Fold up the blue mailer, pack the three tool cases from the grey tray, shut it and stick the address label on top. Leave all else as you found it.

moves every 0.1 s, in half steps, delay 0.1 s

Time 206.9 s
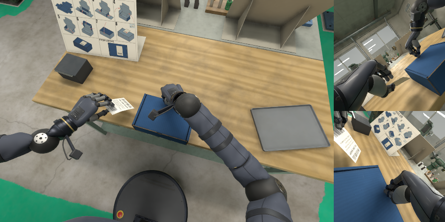C567 R500647323497600507463493592000t514547622i523548624m504548624r488551622l473553609e566617242 L443635312538579549451562438013t515467624i521439625m504439625r487439622l473436609e343582248

hold
R502516486
R497514470
R493514457t504519490i497488494m501494497 Lt500500501
R492514451t503510495i498493497m501497499 Lt501500501
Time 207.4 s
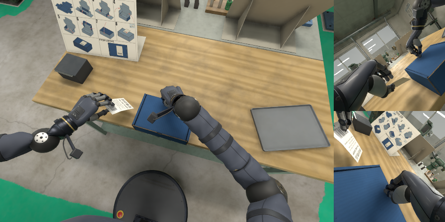C567 R499647320497600507463493593000t514547622i523549625m503549624r488551622l473553609e567618240 L443635312538579548451562438014t514468624i521439625m504439625r487439622l473436609e343582248

R491514449t501502499i497498499m500499500
R489512450t500495501i497503501m500501501
R490512451t500495501e509508478
R492512451
R491512449m500500501
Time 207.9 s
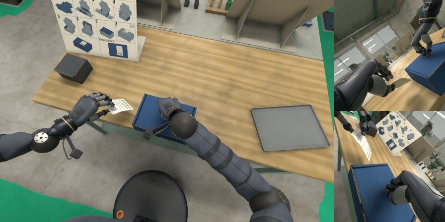C567 R497648308497600507463493593000t513546622i522550625m503550625r488551622l473553609e569621234 L443635312538579548451562438014t515468625i521439625m504439625r487439622l473436609e343582248

R490512451i501500501 Lt500500499
R494510469t500497500
Rm499501501
hold
hold
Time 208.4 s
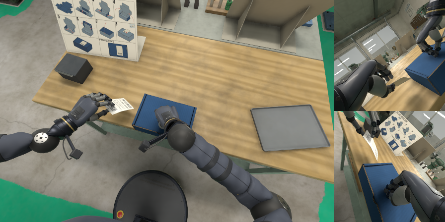C567 R495648300497600506463493593000t513544621i523550625m503550625r488551622l473553609e569623230 L443635312538579548451562438013t515468624i521439625m504439625r487439622l473436609e343582248

R503510496497500499500t500498501 Lt500499500
hold
hold
R509494496t500495501i501503501m500504501r499503500l499503501
R520468495500500500500t500485502i501513502m499513502r499509501l498508501 Lt499500501
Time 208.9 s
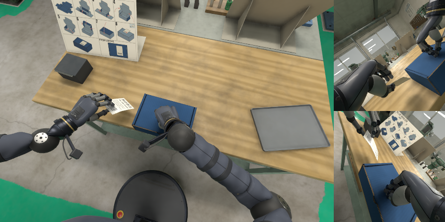C567 R495648300498600506463494593000t513544621i523550626m503550625r488551622l473553609e569623230 L443635312538579548451562438013t515467624i521439625m504439625r487439622l473436609e343582248

R544452495505500502500t500476502i501521502m499522502r500520501l499517501
R572460488511500504500t500478501i500520501m500517500r500523500l501520500
R593474482514500507500t501486500i498515500m501512499r500515499l501516499
R607482478515500508500i498508498m502506499l501509499
R613484477517500507500t501499500i498503498r500501499 Lt500501500
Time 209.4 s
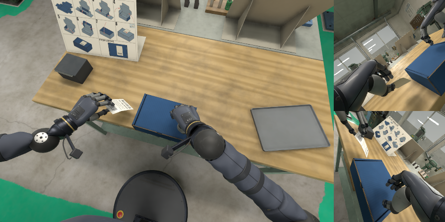C567 R516638297493598516463483591042t514518623i523575627m503574626r487575622l472576609e588614215 L443635312538579548451562438013t515467625i521439625m504439625r487439622l473436609e343582248

R613486477519500507500e584418392
R613486477519500507500
R613486477517500507500t501501501i499499500 Lt501500499
R584490485512500507500
R535496494506500504500
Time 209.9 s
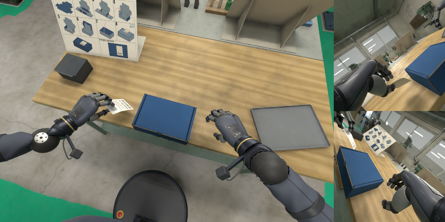C567 R545634291487594532465466587042t515518624i521575626m504575626r487575621l472577609e605589189 L444635312538579548451562438013t515468624i521439625m504439625r487439622l473436609e343582248

Rm500500499
hold
hold
hold
hold
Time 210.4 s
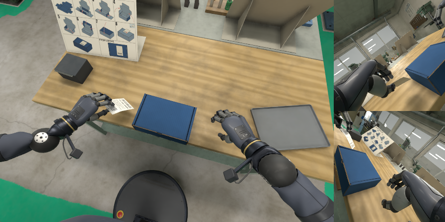C567 R546634291487594532465465587042t515518624i521575626m504575625r487575621l472577609e605589189 L443635312538579548451562438013t515468624i521439625m504439625r487439622l473436609e343582248

hold
hold
Lt500500501
hold
hold
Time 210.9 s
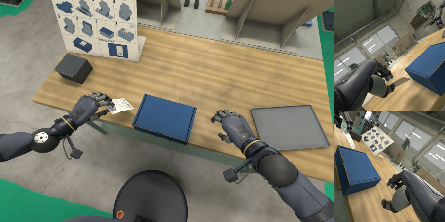C567 R546634291487594532465465587042t515518624i521575626m504575625r487575621l472577609e605589189 L443635312538579548451562438014t515468625i521439625m504439625r487439622l473436609e343582248

hold
hold
hold
hold
R469510486507508501500t500502500i500497500m500499500r500499500l500498500 Lt500500499
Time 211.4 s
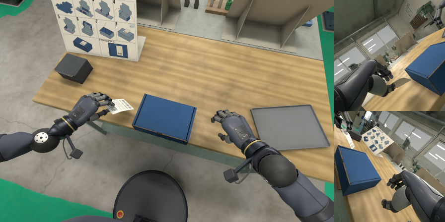C567 R546634291487594532465465587042t515518624i521575626m504575625r487575621l472577609e605589189 L443635312538579548451562438013t515468625i521439625m504439625r487439622l473436609e343582248

R439520474514518502500t500505500i500494500m500496500r500495500l500495500
R424524465519524502500i500494500
R418524463521528501500t500505500i500494500m500496500r500495500l500495500 Lt499500500
R417526464521528503500t500504500i500494500m500496500r500495500l500495500
R417526464521528503500t500504500i500494500m500496501r500495500l500495500
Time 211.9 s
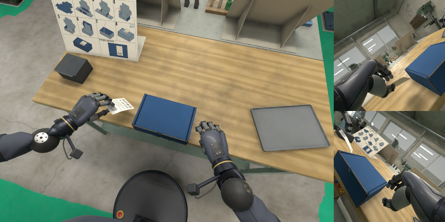C567 R526640283493586550485450585029t515524624i521566626m504570625r487569621l472571609e582619175 L443635312538579548451562438013t515468624i521439625m504439625r487439622l473436609e343582248

R417526464521528501500t500504500i500494500m500496501r500495500l500495500
R417528466521528501500t500505500i500494500m500495500r500495500l500495500e316550410
R423528477521526501500t500505500i500494500m500494500r500495500l500495500e317522423
R427530490518524500500t500505500i500493500m500494500r500495500l500495500e334504448 Lt500499500
R433532503514524498500t500505500i500493500m500494500r500495500l500495500e381502488 Lt501499500
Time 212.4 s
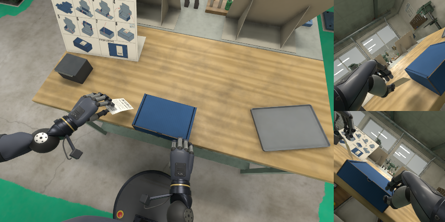C567 R506647277505577564506436577015t515530625i521558626m504563626r487562621l472563609e542631156 L443635312538579548451562438013t514468624i521439625m504439625r487439622l473436609e343582248

R436534515514522498500t500505500i500493500m500494500r500495500l500495500e439516529
R445532524514520498500t500505500m500494499r500495500l500495500e476530558 Lt501500500
R456530528514516496500t500505500m500494500r500495500l500495500e490532567
R468524531510512498500t500505500m500494500r500495500l500495500e485524556
R484516532504506500500t500506500 Lt500501500
